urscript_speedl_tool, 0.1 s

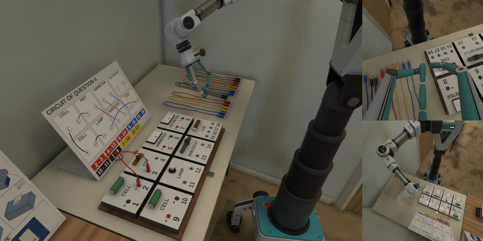R 108 563 942, 44 85 -29, -87 31 -39, 20, tips 0 -1 198, 23 14 200, 18 -10 178. Base. Camera 711, 0 60 80, 100 0 0

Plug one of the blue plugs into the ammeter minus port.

speedl(in_tool([-0.169, -0.025, 0.139, 0.37, 0.26, 0.19]), a=5)
rq_move(227)
set_thumb([0.000, 0.000, 0.000])
set_index([0.000, 0.000, 0.000])
set_middle([0.000, 0.000, 0.000])
set_base([0.000, 0.000, 0.00])
